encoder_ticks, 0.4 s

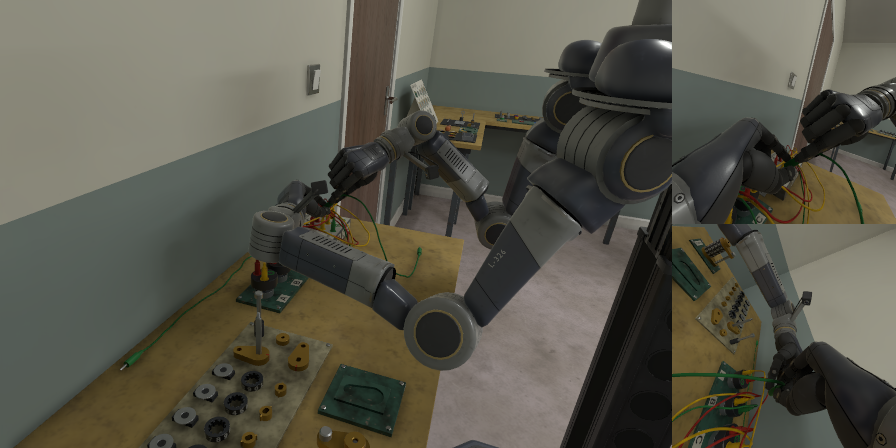R joints 5 21 -16 111 42 -75 -64, 503 -17 1014, 59 19 -79, 14 94 33, 0, tips 15 38 124, 16 55 126, 6 44 71, -10 40 63, -21 39 57. L joints 24 38 -39 65 106 -71 -32, 527 -6 995, -34 -82 -45, -71 54 -45, 1, tips 15 -35 124, 16 -56 126, 6 -45 62, -10 -43 56, -22 -42 51. Torso joints 603. Base. Camera 232 800 1333, 28 -87 -40, -94 -33 6
2101,2287,1871,3310,2525,1194,1319,0,15,38,124,16,55,126,6,44,71,-10,40,63,-21,39,57,2323,2485,1600,2783,3255,1242,1684,1,15,-35,124,16,-56,126,6,-45,62,-10,-43,56,-22,-42,51,603,0,0,2048

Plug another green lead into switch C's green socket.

2101,2287,1871,3310,2525,1194,1319,0,16,45,122,18,47,123,7,44,66,-10,41,59,-21,40,53,2323,2485,1600,2783,3255,1241,1684,0,17,-45,121,17,-47,123,6,-45,62,-10,-43,56,-21,-42,51,603,0,0,2048
